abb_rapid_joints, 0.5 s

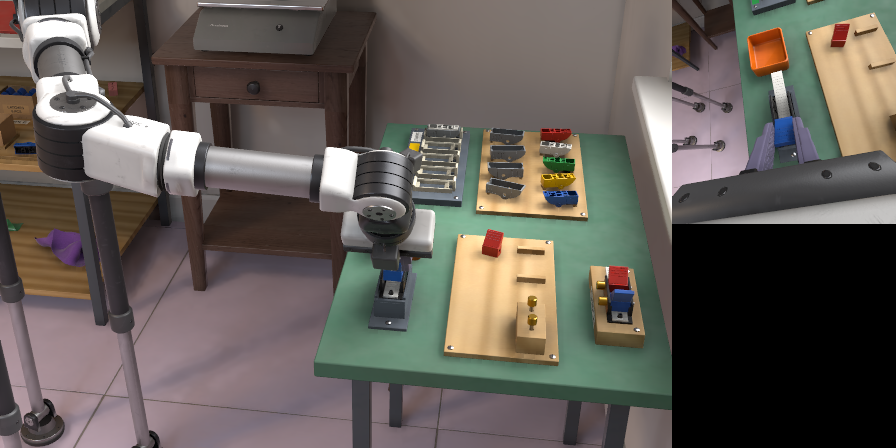R joints 54 85 -94 74 -58 83 -89, 789 -49 83, -17 57 -81, 96 27 -1, 24. Torso joints 595. Base. Camera 1205 -1057 760, -38 78 -50, 90 43 -2
MoveAbsJ [53.8,84.7,-94.1,74.1,-57.5,83.4,-89.0], vmax, fine, tool0;
g_MoveTo 23.8;
Set_torso [594.8];
Set_base [0.0,0.0,0.0];

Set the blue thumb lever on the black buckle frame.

MoveAbsJ [53.7,83.6,-94.8,73.7,-58.2,82.7,-89.7], vmax, fine, tool0;
g_MoveTo 0.0;
Set_base [0.1,-0.2,0.0];
